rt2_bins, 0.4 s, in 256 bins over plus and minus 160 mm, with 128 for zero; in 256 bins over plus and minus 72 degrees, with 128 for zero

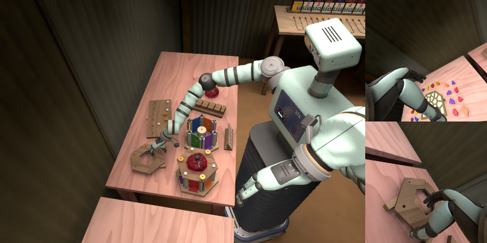R 606 -224 918, 0 0 -100, 100 -2 0, 60, tips 12 3 104, 20 76 105, 6 75 105. L 421 343 1529, 0 0 -100, -100 0 0, 81, tips 13 10 103, 18 -89 104, 3 -90 105. Base. Camera 613 498 1987, -13 -64 -76, -97 24 -3

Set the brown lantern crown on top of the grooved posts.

0 129 128 110 129 127 128 94 128 133 128 128 124 128 128 124 128 128 128 128 128 128 128 0 128 128 128 128 128 128 128 128 128 128 128 128
